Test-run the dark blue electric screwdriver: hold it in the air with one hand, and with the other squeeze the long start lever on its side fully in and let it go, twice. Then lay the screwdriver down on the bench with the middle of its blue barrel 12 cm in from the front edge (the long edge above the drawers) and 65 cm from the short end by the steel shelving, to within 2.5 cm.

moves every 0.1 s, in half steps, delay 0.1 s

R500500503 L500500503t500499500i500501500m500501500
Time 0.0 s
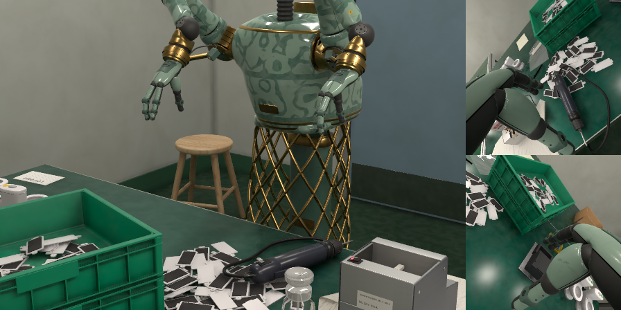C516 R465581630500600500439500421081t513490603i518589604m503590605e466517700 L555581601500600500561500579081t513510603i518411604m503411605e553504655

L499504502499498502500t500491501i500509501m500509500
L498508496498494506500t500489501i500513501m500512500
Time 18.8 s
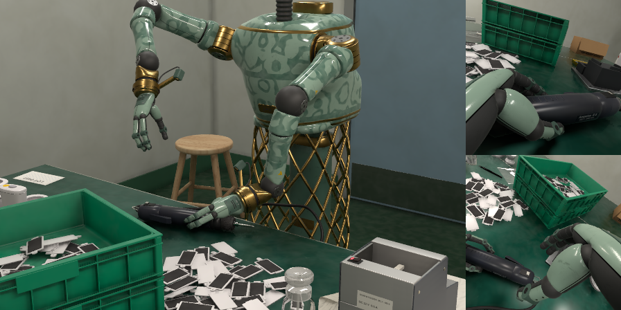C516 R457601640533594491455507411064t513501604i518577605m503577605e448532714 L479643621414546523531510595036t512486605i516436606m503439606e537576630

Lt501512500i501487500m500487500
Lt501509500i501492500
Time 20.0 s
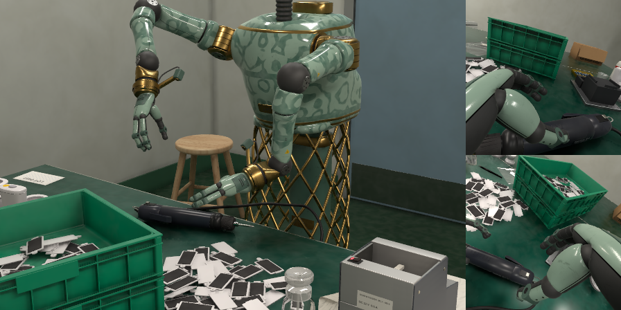C516 R457601640534594491455507411064t513501604i518577605m503577605e448531713 L485627620414547523531510595059t513496604i518425606m504426605e538562625

L534452491
R503502502 L524470495
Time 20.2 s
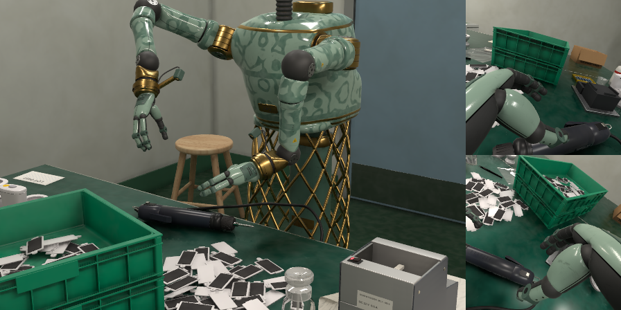C516 R457601640533594491455507411064t513501604i518577605m503577605e448531713 L490621619414547523531510595059t513496604i518425606m504426605e540554623

L513484500
L504494501
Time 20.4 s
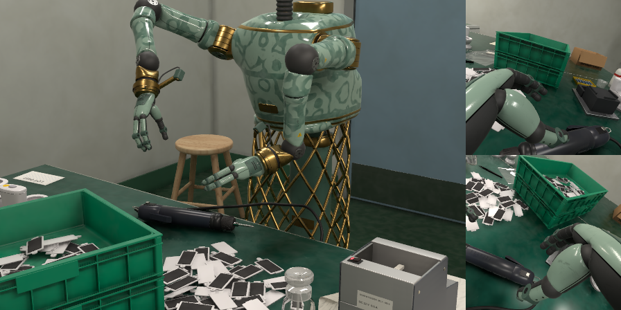C516 R457601640533594491455507411064t513501604i518577605m503577605e448531713 L492618618414546523531510595059t513496604i518425606m504426605e542551623

hold
hold
hold
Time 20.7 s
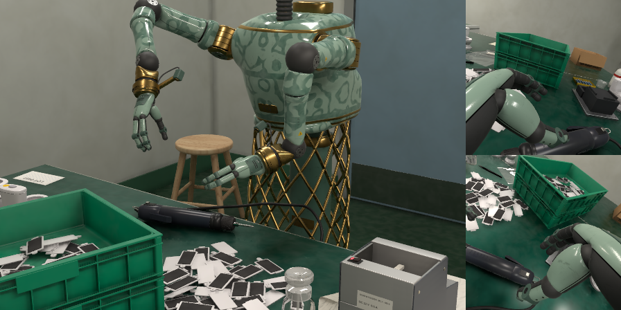C516 R457601640533594491455508411064t513501604i518577605m503577605e448531713 L492618618414546523531510595059t513496604i518425606m504426605e542550622

hold
L504500501
L506502499
hold
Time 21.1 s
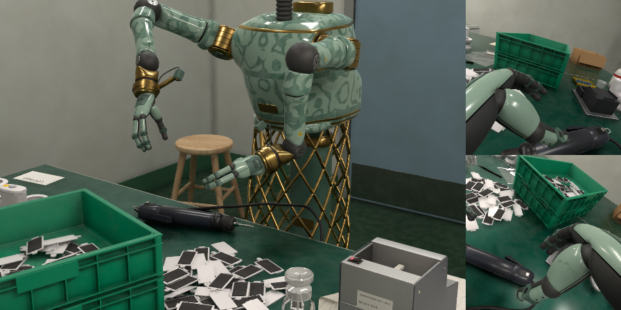C516 R457601640533594491455507411064t513501604i518577605m503577605e448531713 L492618618414546523531510595059t513496604i518425606m504426605e542550622

hold
hold
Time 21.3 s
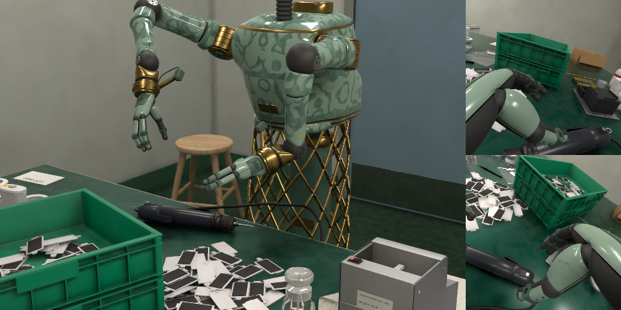C516 R457601640533594491455507411064t513501604i518577605m503577605e448531713 L492618618414546523531510595059t513496604i518425606m504426605e542551622

hold
hold
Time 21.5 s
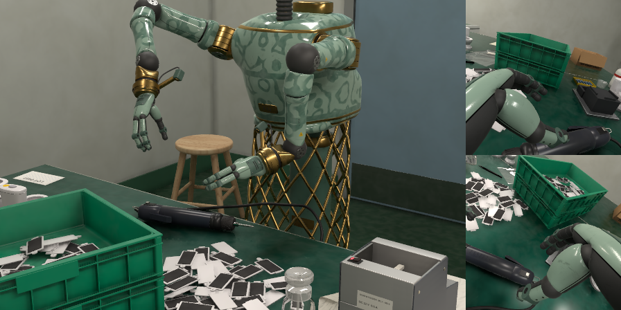C516 R457601640533594491455508411064t513501604i518577605m503577605e448531713 L492618618414546523531510595059t513496604i518425606m504426605e542551622

hold
hold
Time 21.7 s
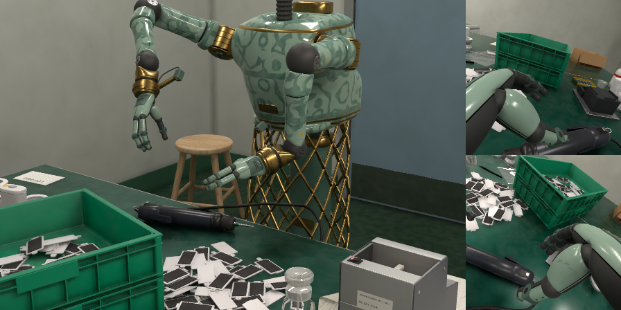C516 R457601640533594491455508411064t513501604i518577605m503577605e448531713 L492618618414546523531510595059t513496604i518425606m504426605e542551622

hold
hold
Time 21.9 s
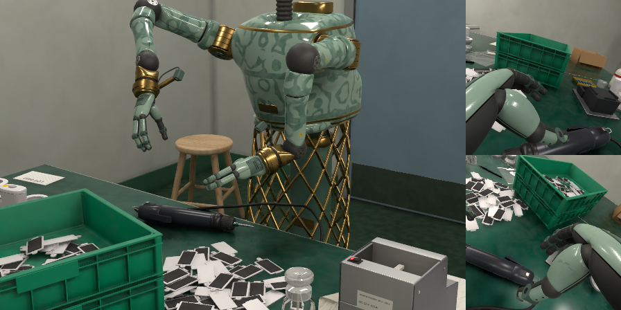C516 R457601640533594491455507411064t513501604i518577605m503577605e448531713 L492618618414546523531510595059t513496604i518425606m504426605e542551622

done
